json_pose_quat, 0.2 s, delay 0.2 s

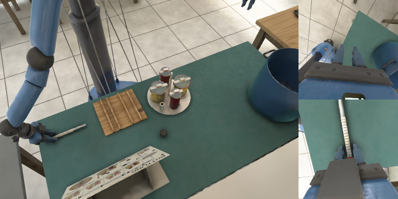R 114 -574 20, 23 40 -89, 87 -49 1, 32. L 589 568 307, 0 0 -100, 97 -25 0, 28. Base. Camera 765 -653 1013, -32 45 -83, 82 57 0
{"right": {"position": [0.114, -0.574, 0.020], "rotation": [0.117, -0.838, -0.492, -0.207], "gripper": 0.032}, "left": {"position": [0.589, 0.568, 0.307], "rotation": [0.002, -0.789, -0.614, -0.001], "gripper": 0.028}, "base": [0.000, 0.000, 0.000]}

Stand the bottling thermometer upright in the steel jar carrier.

{"right": {"gripper": 0.000}, "left": {"position": [0.589, 0.567, 0.307]}}
